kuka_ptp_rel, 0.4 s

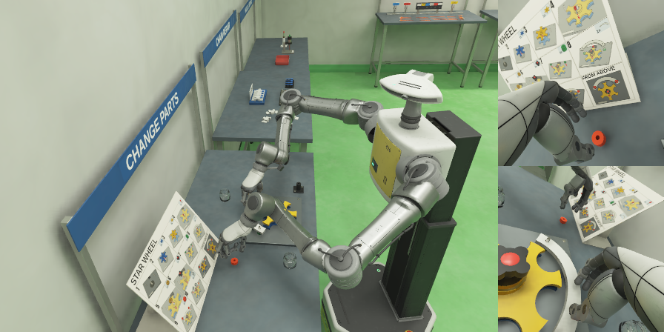R joints 73 59 -89 118 47 -42 52, 625 -112 63, 0 0 -100, 76 65 0, 32, tips 15 29 134, 26 77 135, 7 77 135, -11 44 71. L joints 57 41 -59 100 33 -86 79, 728 170 74, 0 0 -100, -97 -25 0, 46, tips 13 -20 134, 26 -81 135, 7 -82 136, -11 -44 71. Torso joints 733. Base. Camera 696 1083 1070, -4 -83 -56, -100 8 -5

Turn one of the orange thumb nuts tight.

R: PTP_REL {A1 0.45, A2 6.23, A3 -2.84, A4 2.66, A5 3.24, A6 5.48, A7 -7.34}
R: GRIP(34.9)
R: SET_thumb({thumb_x 0.2, thumb_y -1.2, thumb_z -0.1})
L: PTP_REL {A1 -0.03, A2 0.05, A3 0.03, A4 -0.01, A5 0.02, A6 0.06, A7 -0.03}
L: GRIP(45.4)
